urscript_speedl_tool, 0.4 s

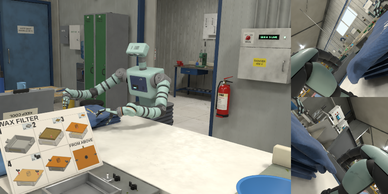R -583 501 2064, 6 77 -64, 7 -64 -77, 60, tips 13 3 104, 18 76 106, 4 76 105. L -269 506 1788, -64 77 -2, 77 64 2, 68, tips 13 1 105, 18 -79 106, 3 -80 105. Base. Camera 1386, 1 19 98, 100 -3 0

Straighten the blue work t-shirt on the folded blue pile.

speedl(in_tool([0.003, 0.010, 0.039, -0.19, 0.01, 0.00]), a=5) # right
rq_move(64) # right
set_thumb([0.000, 0.000, 0.000]) # right
set_index([0.000, 0.000, 0.000]) # right
set_middle([0.000, 0.000, 0.000]) # right
speedl(in_tool([0.009, 0.006, 0.051, 0.20, 0.01, 0.00]), a=5) # left
rq_move(22) # left
set_thumb([0.000, 0.004, 0.000]) # left
set_index([0.000, -0.008, 0.000]) # left
set_middle([0.000, -0.005, 0.000]) # left
set_base([0.000, 0.000, 0.000])
